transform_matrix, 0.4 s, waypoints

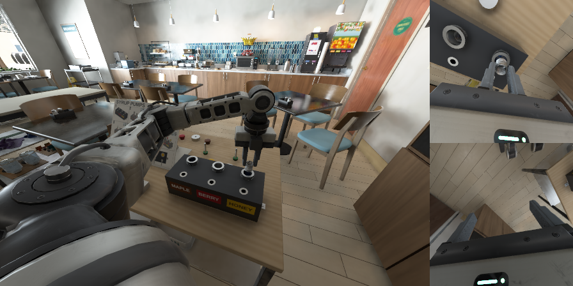R 311 -256 445, 0 0 -100, 0 100 0, 110. L 435 263 166, 0 0 -100, 68 -73 0, 25. Base. Head 48 32. Camera 100 66 477, 57 63 -54, 74 -67 0
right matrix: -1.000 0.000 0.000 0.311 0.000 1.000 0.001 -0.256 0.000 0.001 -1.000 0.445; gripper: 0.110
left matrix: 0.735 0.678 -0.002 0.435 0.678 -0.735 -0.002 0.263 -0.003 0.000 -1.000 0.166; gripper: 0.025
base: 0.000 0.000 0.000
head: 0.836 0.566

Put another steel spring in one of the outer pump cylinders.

left matrix: 0.734 0.679 -0.003 0.434 0.679 -0.734 -0.002 0.263 -0.004 0.000 -1.000 0.152; gripper: 0.014
head: 0.833 0.566
